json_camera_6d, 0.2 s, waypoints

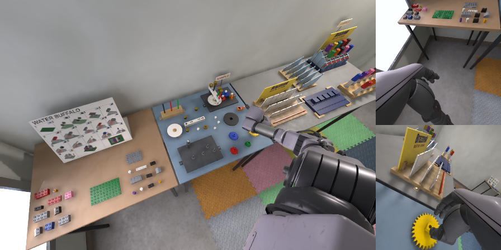R 451 3 999, 1 49 87, 97 -20 11, 29, tips 15 25 124, 22 68 125, 5 69 125, -11 40 66, -27 38 59. L -108 701 524, 54 40 74, 78 9 -61, 96, tips 15 12 123, 26 -105 124, 5 -106 125, -16 -106 122, -40 -102 103. Base. Head -53 60. Camera 935, 0 -50 -87
{"right": {"position": [0.451, 0.003, 0.999], "rotation": [-0.223, -0.847, 0.482, 0.975, -0.196, 0.106], "gripper": 0.029, "thumb": [0.015, 0.025, 0.124], "index": [0.022, 0.068, 0.125], "middle": [0.005, 0.069, 0.125], "ring": [-0.011, 0.040, 0.066], "little": [-0.027, 0.038, 0.059]}, "left": {"position": [-0.108, 0.701, 0.524], "rotation": [0.311, -0.913, 0.265, 0.784, 0.089, -0.614], "gripper": 0.096, "thumb": [0.015, 0.012, 0.123], "index": [0.026, -0.105, 0.124], "middle": [0.005, -0.106, 0.125], "ring": [-0.016, -0.106, 0.122], "little": [-0.040, -0.102, 0.103]}, "base": [0.000, 0.000, 0.000], "head": [-0.922, 1.049]}

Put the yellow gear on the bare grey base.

{"right": {"position": [0.452, 0.009, 1.006], "rotation": [-0.223, -0.847, 0.482, 0.975, -0.196, 0.106], "gripper": 0.029, "thumb": [0.015, 0.025, 0.124], "index": [0.022, 0.069, 0.125], "middle": [0.005, 0.068, 0.125], "ring": [-0.011, 0.040, 0.066], "little": [-0.027, 0.038, 0.059]}, "left": {"position": [-0.108, 0.701, 0.524], "rotation": [0.311, -0.913, 0.265, 0.784, 0.089, -0.614], "gripper": 0.096, "thumb": [0.015, 0.012, 0.123], "index": [0.026, -0.105, 0.124], "middle": [0.005, -0.106, 0.125], "ring": [-0.016, -0.106, 0.122], "little": [-0.040, -0.102, 0.103]}, "base": [0.000, 0.000, 0.000], "head": [-0.922, 1.048]}
